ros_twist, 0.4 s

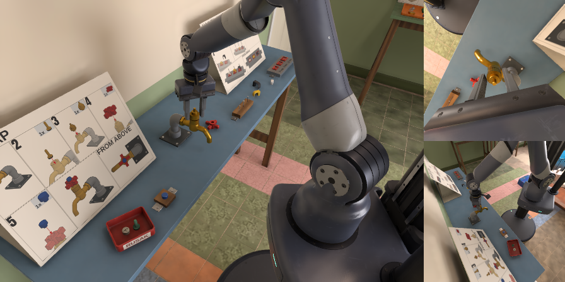R 369 -359 128, 0 0 -100, 93 38 0, 38. Camera 352 394 686, -4 -75 -66, -100 1 6

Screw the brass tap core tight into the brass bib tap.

twist: {linear: {x: 0.001, y: 0.002, z: 0.001}, angular: {x: 0.00, y: 0.00, z: 0.01}}
gripper: {position: 0.000}
